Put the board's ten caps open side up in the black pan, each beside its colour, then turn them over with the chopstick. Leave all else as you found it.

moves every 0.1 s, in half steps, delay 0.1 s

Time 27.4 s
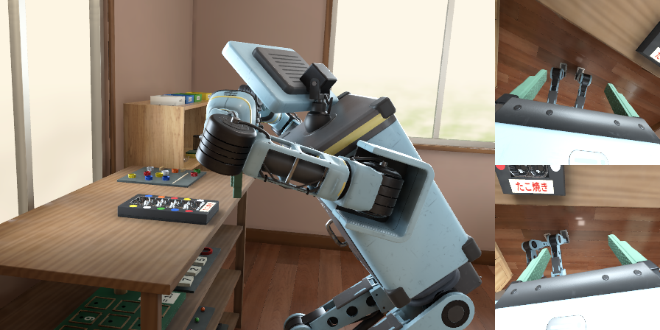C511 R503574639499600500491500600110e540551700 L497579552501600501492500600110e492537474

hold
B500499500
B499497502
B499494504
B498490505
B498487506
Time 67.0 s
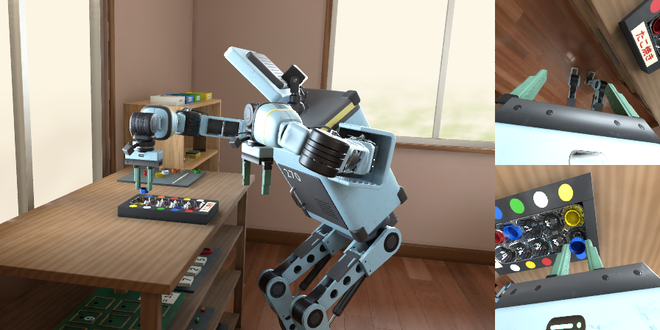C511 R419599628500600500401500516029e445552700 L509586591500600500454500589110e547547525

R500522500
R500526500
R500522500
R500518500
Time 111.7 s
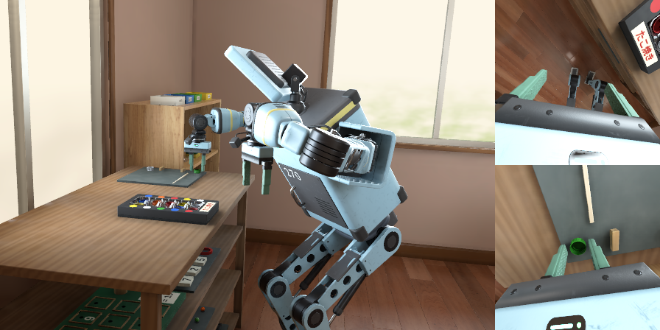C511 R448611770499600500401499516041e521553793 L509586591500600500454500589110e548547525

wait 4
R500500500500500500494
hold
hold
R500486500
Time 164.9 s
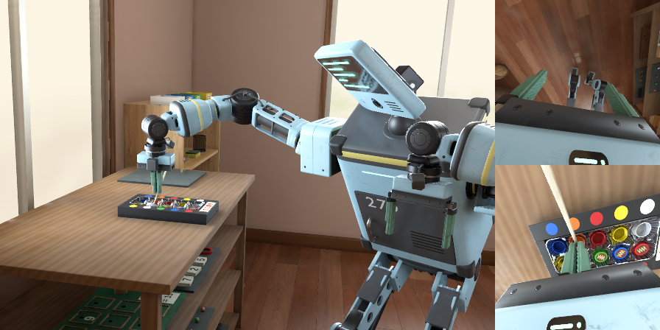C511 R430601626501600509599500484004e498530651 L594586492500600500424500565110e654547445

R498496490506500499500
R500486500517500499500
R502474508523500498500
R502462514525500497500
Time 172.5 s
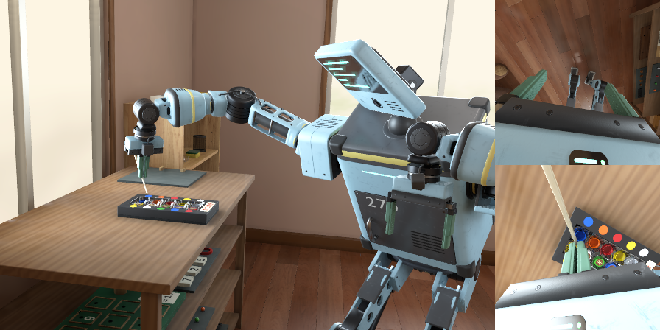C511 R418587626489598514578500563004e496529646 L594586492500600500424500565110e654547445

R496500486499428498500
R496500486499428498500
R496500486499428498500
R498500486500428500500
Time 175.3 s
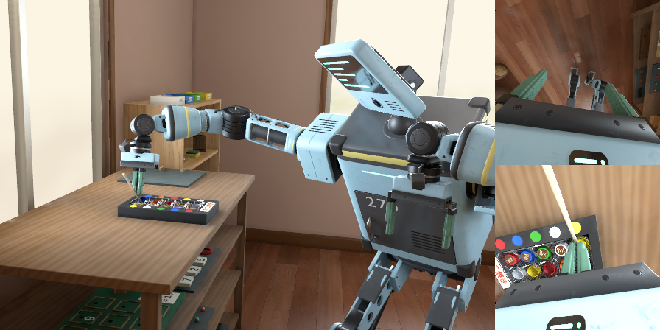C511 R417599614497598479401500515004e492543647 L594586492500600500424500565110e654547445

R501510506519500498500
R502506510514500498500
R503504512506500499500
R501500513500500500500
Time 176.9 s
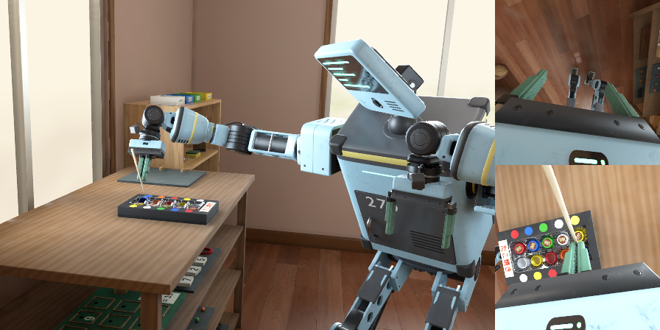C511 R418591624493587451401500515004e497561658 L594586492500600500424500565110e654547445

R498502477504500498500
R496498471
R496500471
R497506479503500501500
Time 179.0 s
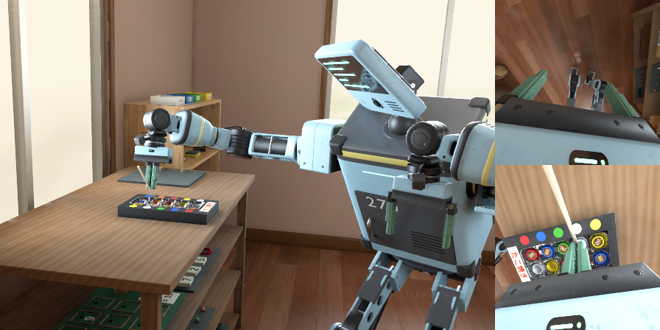C511 R428596612496596474401500515004e497566658 L594586492500600500424500565110e654547445

R501516502506500499500
R502512504508500498500
R500510504514500498500
R501510506519500498500
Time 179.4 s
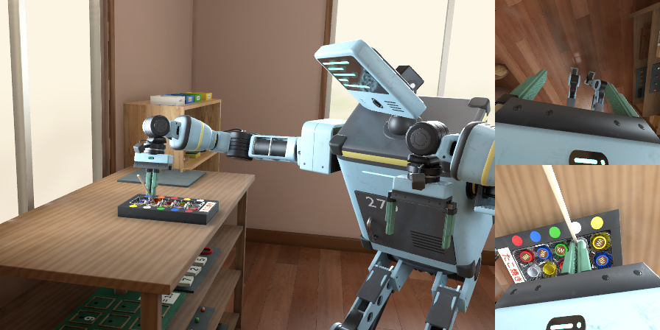C511 R428600613497598480401500515004e497561657 L594586492500600500424500565110e654547445

R502506510514500498500
R503504512506500499500
R501500511498500501500
R499496507492500502500
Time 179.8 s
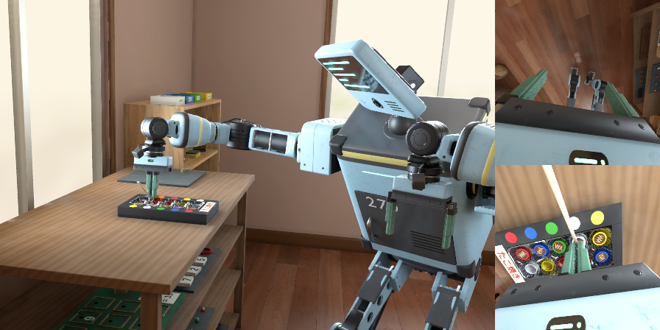C511 R428601615498599488401500515004e497561657 L594586492500600500424500565110e654547445

R500486500484500503500e506548504
R499476494478500504500e505540502
R498464486477500502500
R495456480477500502500
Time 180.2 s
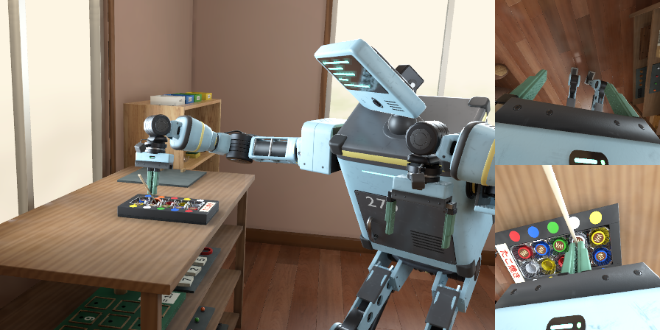C511 R428598615496597475401500515004e497569657 L594586492500600500424500565110e654547445

R499458498476500505500
R504468522474500505500
R507486543475500503500
R508500551481500502500e519536513
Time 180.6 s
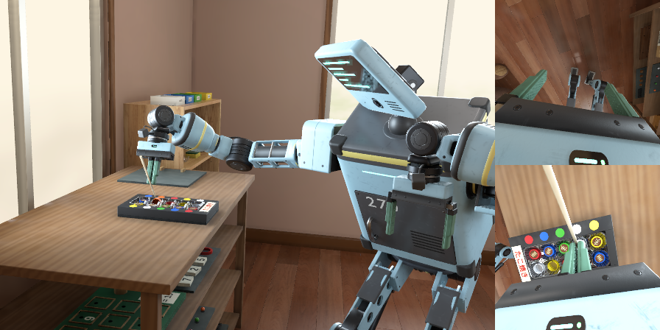C511 R428589616493590457401500515004e499577657 L594586492500600500424500565110e654547445

R506512537489500501500e516516517
R502516514496500500500e511508510
R498510492500500500500e503496505
R495502476503500501500e497486503
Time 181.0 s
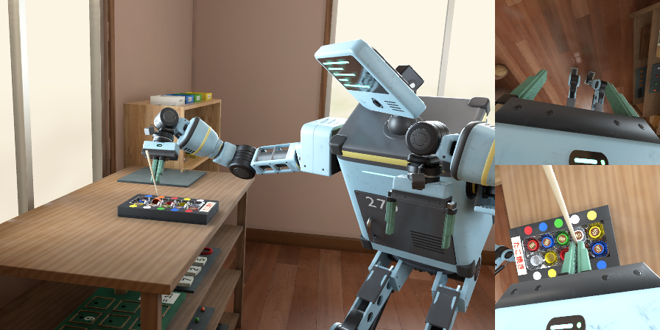C511 R429592623493586450401500515004e502579660 L594586492500600500424500565110e654547445

R495498469
R497500470502500499500
R497506479504500498500
R498510486506500499500
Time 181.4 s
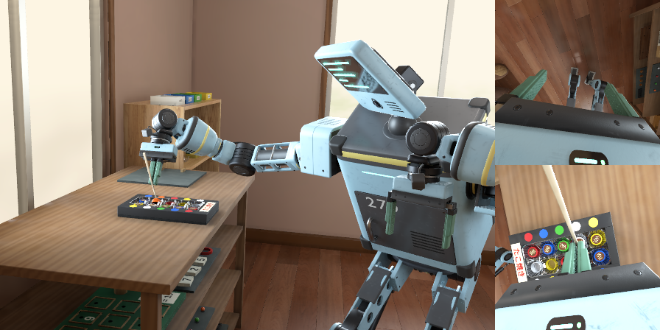C511 R429592616493588452401500515004e500576660 L594586492500600500424500565110e654547445

R499510489506500499500
R499506494506500499500
R505494496513500499500
R513482494519500498500
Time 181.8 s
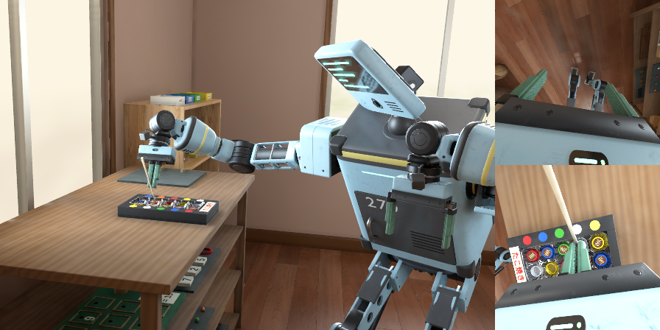C511 R428594615493590457401500515004e500573660 L594586492500600500424500565110e654547445

R532484488521500497500
R550494484518500496500
R546500485514500496500
R532502488510500498500
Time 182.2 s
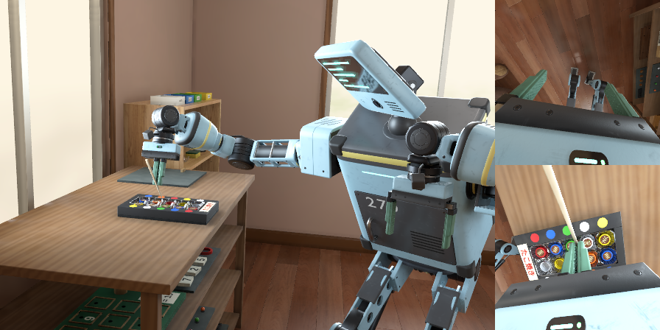C511 R436591612495595470401500515004e500573660 L594586492500600500424500565110e654547445

R516502492
hold
hold
hold
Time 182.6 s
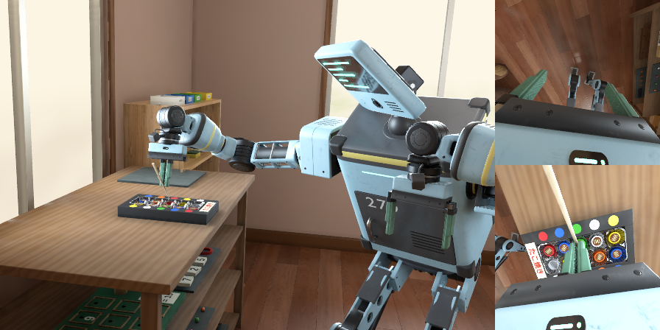C511 R439591610496596474401500515004e500574660 L594586492500600500424500565110e654547445

R501520502
R500540504
R499542503502500499500
R500528500506500499500
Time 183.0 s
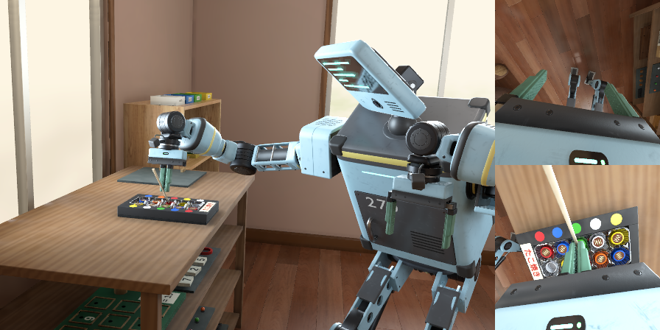C511 R439598611496596474401500515004e501578660 L594586492500600500424500565110e654547445

R502516499506500499500
R501510502508500498500
R501510506514500498500
R501510506519500498500
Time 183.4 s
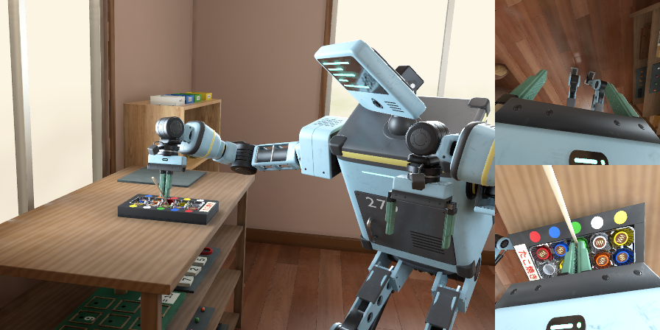C511 R439601611497598481401500516004e501576660 L594586492500600500424500565110e654547445

R502508508514500498500
R501502513506500499500
R501500513498500501500
R502496508492500502500
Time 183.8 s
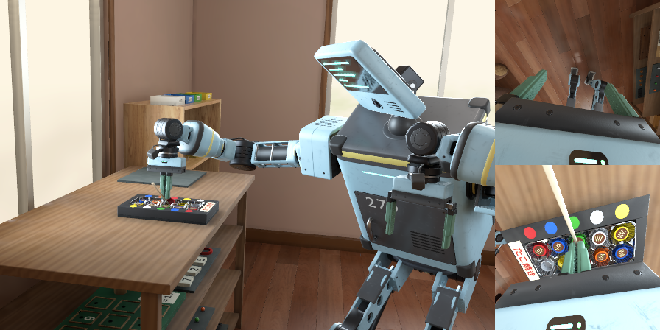C511 R439602614498599487401500516004e501575660 L594586492500600500424500565110e654547445

R501486502484500503500
R499476494478500504500e510514507
R497464484475500503500e505498506
R495456480477500502500e501494502
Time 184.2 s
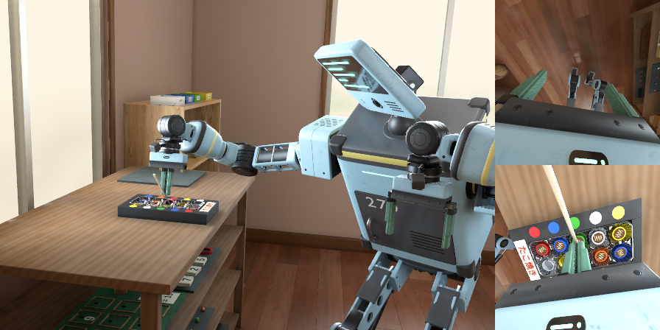C511 R439597612496596472401500516004e502578661 L594586492500600500424500565110e654547445

R499460498475500503500e505512502
R503468521473500504500e518528510
R507486543478500504500e526528519
R508498551482500504500e531522525
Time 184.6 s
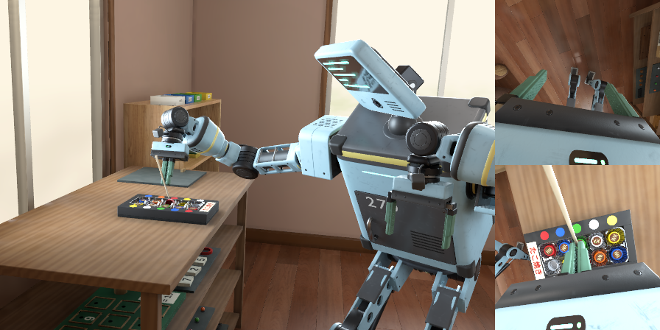C511 R440590616493589455401500515004e505582663 L594586492500600500424500565110e654547445

R506510537487500501500e524516520
R502516514e514508511
R498512492e503492507
R496502478503500501500e497484503
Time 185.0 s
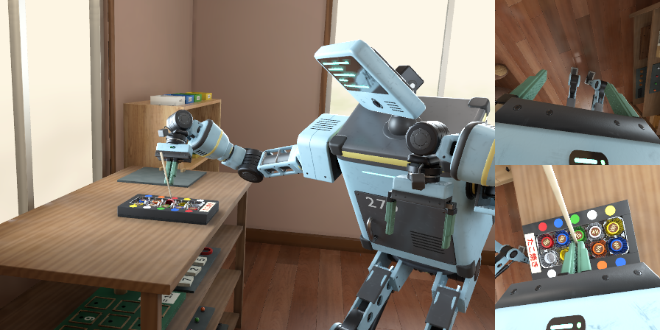C511 R440592620492586450401500515004e509583667 L594586492500600500424500565110e654547445

R496498471
R496500471502500499500
R496506478504500498500
R499512483506500499500
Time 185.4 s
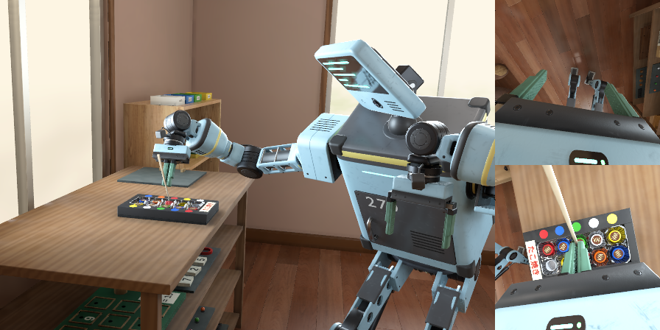C511 R439592614493588452401500515004e507580666 L594586492500600500424500565110e654547445

R500510491506500499500
R500504496506500499500
R502492495513500499500
R510484493519500498500
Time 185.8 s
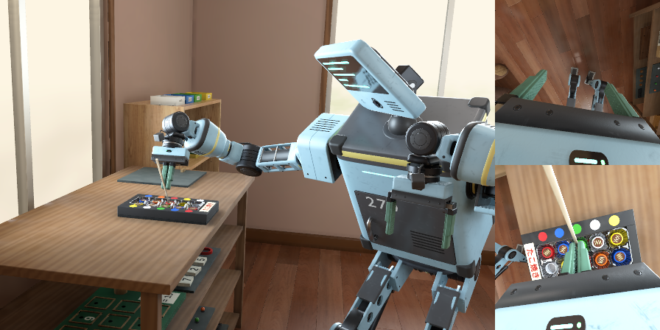C511 R439593613493591458401500515004e506577665 L594586492500600500424500565110e654547445

R534486487521500497500
R552492485518500496500
R546498485514500498500
R532502488510500498500
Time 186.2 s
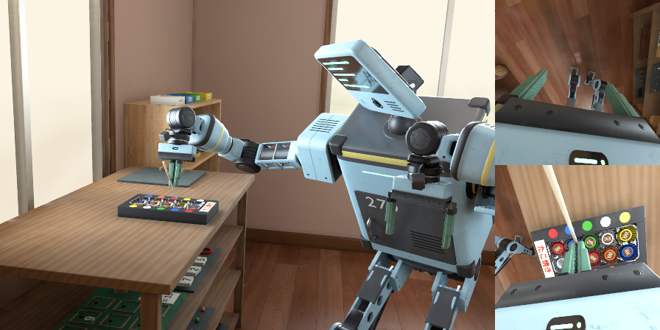C511 R448591610495596471401499516004e506576666 L594586492500600500424500565110e654547445

R516504492
hold
hold
hold
R499518503
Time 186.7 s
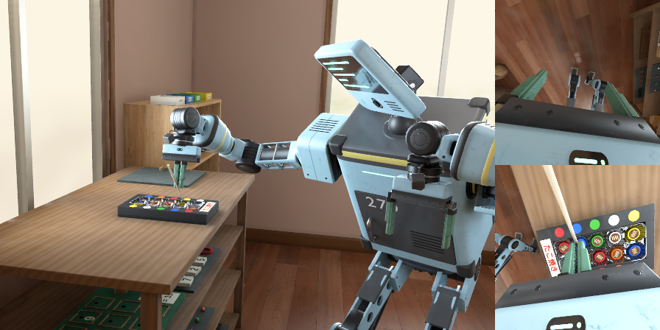C511 R450592609496596473401500515004e506576666 L594586492500600500424500565110e654547445

R499538503
R501540502502500499500
R500526500506500499500
R500516500506500499500
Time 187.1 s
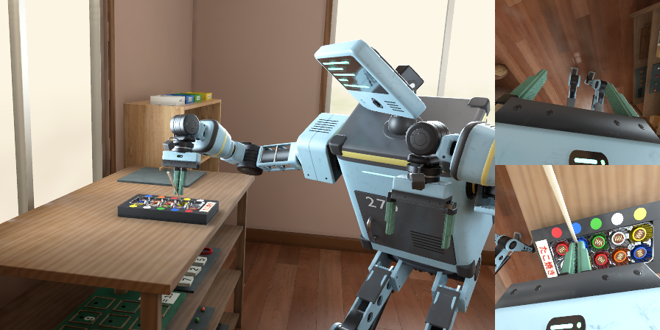C511 R450598609496597474401500515004e507578666 L594586492500600500424500565110e654547445

R499512503508500498500
R500510504514500498500
R501508506519500498500
R502506510514500498500
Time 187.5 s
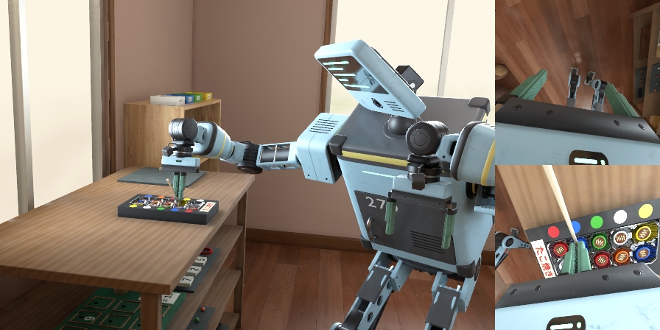C511 R450601610497599483401500515004e505575666 L594586492500600500424500565110e654547445

R501504513
R501500513498500501500
R502496508492500502500
R500486500484500503500
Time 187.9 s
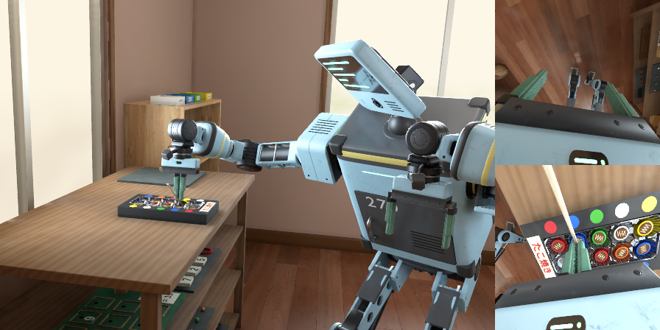C511 R450601612498599486401500515004e507577666 L594586492500600500424500565110e654547445

R498476492478500504500
R497464484475500503500
R498456481477500502500
R499460498475500503500
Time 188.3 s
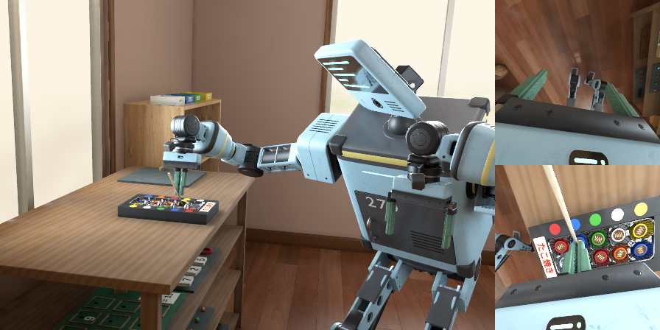C511 R450595610495595470401500515004e508580666 L594586492500600500424500565110e654547445

R503470521473500504500e525522515
R507486543478500504500e536520525
R508496551482500504500e539516528
R506508537487500501500e531516519
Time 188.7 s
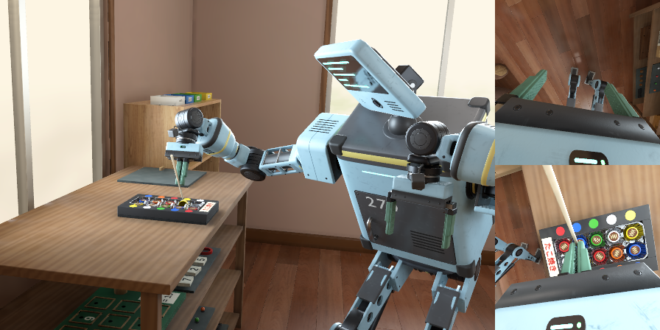C511 R451590616493588453401500515004e514585671 L594586492500600500424500565110e654547445

R502516514
R498512492
R496504478502500499500
R495498469
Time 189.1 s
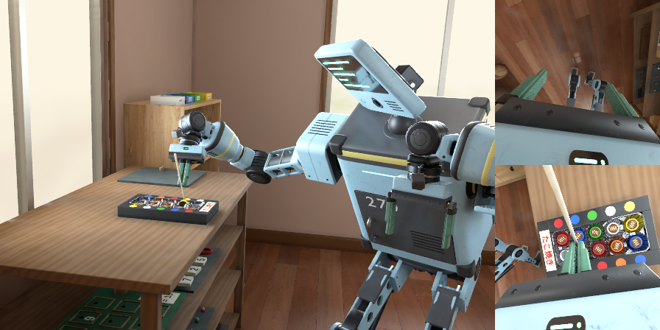C511 R451592618493586450401500515004e515585671 L594586492500600500424500565110e654547445

R496498471503500501500
R496506478504500500500
R499512483506500499500
R499510489506500499500
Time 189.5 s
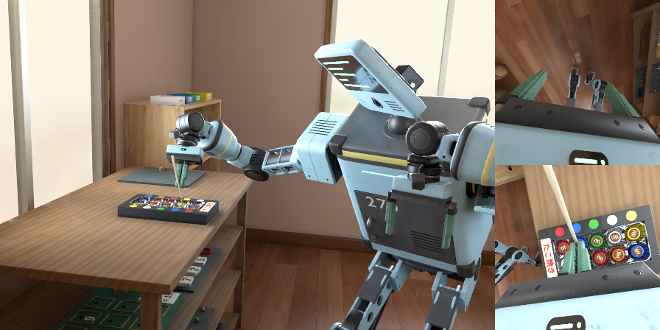C511 R450593612493588452401500515004e513583670 L594586492500600500424500565110e654547445

R500504496506500499500
R503494497513500499500
R510484493519500498500
R532484488521500497500
